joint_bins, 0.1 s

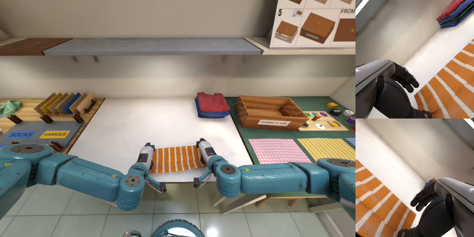R joints 57 42 -96 128 -13 -81 91, 434 -108 822, 34 5 -94, 93 13 35, 50, tips 15 14 124, 21 79 126, 4 79 125. L joints 67 36 -111 131 -11 -98 107, 411 121 821, 35 2 -94, -93 -3 -35, 50, tips 15 -14 125, 21 -79 125, 4 -80 125. Torso joints 282. Base. Head 0 46. Camera 159 0 1338, 70 0 -72, 0 -100 0

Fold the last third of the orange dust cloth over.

131 128 131 127 140 129 125 132 128 128 128 128 128 128 128 128 128 130 129 132 128 138 131 125 134 128 128 128 128 128 128 128 128 128 128 128 128 128 128 128
